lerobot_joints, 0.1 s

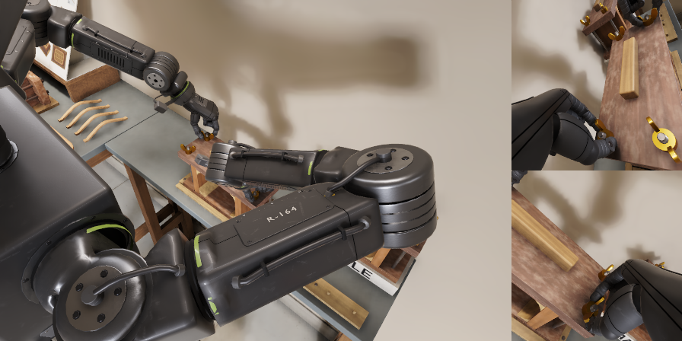R joints 104 30 -123 131 44 -72 112, 431 -64 155, 0 1 -100, 100 5 0, 9, tips 6 24 104, 14 54 105, 5 37 59, -8 34 52, -18 34 46. L joints 103 57 -122 115 80 -32 12, 487 166 156, -1 1 -100, -65 76 1, 8, tips 21 -26 104, 12 -55 105, 6 -38 53, -8 -36 47, -18 -35 43. Torso joints 756. Base. Camera 66 -385 761, 51 44 -74, 68 -73 3
{"right_j1.pos": 104.3, "right_j2.pos": 29.7, "right_j3.pos": -122.7, "right_j4.pos": 130.6, "right_j5.pos": 43.8, "right_j6.pos": -71.8, "right_j7.pos": 112.1, "right_grip.pos": 11, "right_thumb_x.pos": 6.1, "right_thumb_y.pos": 24.0, "right_thumb_z.pos": 103.7, "right_index_x.pos": 14.2, "right_index_y.pos": 54.3, "right_index_z.pos": 105.3, "right_middle_x.pos": 5.4, "right_middle_y.pos": 36.6, "right_middle_z.pos": 58.8, "right_ring_x.pos": -8.0, "right_ring_y.pos": 33.8, "right_ring_z.pos": 52.1, "right_little_x.pos": -18.3, "right_little_y.pos": 34.2, "right_little_z.pos": 46.1, "left_j1.pos": 103.1, "left_j2.pos": 56.8, "left_j3.pos": -121.8, "left_j4.pos": 114.7, "left_j5.pos": 79.9, "left_j6.pos": -32.2, "left_j7.pos": 12.4, "left_grip.pos": 10, "left_thumb_x.pos": 21.2, "left_thumb_y.pos": -26.1, "left_thumb_z.pos": 103.8, "left_index_x.pos": 12.5, "left_index_y.pos": -55.1, "left_index_z.pos": 105.1, "left_middle_x.pos": 5.7, "left_middle_y.pos": -37.7, "left_middle_z.pos": 53.0, "left_ring_x.pos": -8.2, "left_ring_y.pos": -36.3, "left_ring_z.pos": 47.1, "left_little_x.pos": -18.4, "left_little_y.pos": -35.1, "left_little_z.pos": 42.6, "t1.pos": 756.1, "forward.pos": 0.0, "left.pos": 0.0, "turn_left.pos": 0.0}

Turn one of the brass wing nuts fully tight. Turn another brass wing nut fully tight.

{"right_j1.pos": 108.4, "right_j2.pos": 35.7, "right_j3.pos": -126.8, "right_j4.pos": 131.2, "right_j5.pos": 41.0, "right_j6.pos": -54.2, "right_j7.pos": 92.6, "right_grip.pos": 41, "right_thumb_x.pos": 12.1, "right_thumb_y.pos": 6.0, "right_thumb_z.pos": 104.7, "right_index_x.pos": 12.2, "right_index_y.pos": 73.3, "right_index_z.pos": 105.3, "right_middle_x.pos": 5.3, "right_middle_y.pos": 36.8, "right_middle_z.pos": 61.6, "right_ring_x.pos": -8.0, "right_ring_y.pos": 32.5, "right_ring_z.pos": 53.3, "right_little_x.pos": -17.3, "right_little_y.pos": 32.2, "right_little_z.pos": 48.8, "left_j1.pos": 99.4, "left_j2.pos": 57.4, "left_j3.pos": -116.4, "left_j4.pos": 122.1, "left_j5.pos": 53.7, "left_j6.pos": -45.2, "left_j7.pos": 53.3, "left_grip.pos": 13, "left_thumb_x.pos": 22.2, "left_thumb_y.pos": -23.1, "left_thumb_z.pos": 103.8, "left_index_x.pos": 12.6, "left_index_y.pos": -55.4, "left_index_z.pos": 105.3, "left_middle_x.pos": 5.7, "left_middle_y.pos": -37.8, "left_middle_z.pos": 53.0, "left_ring_x.pos": -8.3, "left_ring_y.pos": -36.5, "left_ring_z.pos": 47.1, "left_little_x.pos": -17.9, "left_little_y.pos": -34.3, "left_little_z.pos": 43.2, "t1.pos": 755.0, "forward.pos": 0.0, "left.pos": 0.0, "turn_left.pos": 0.0}
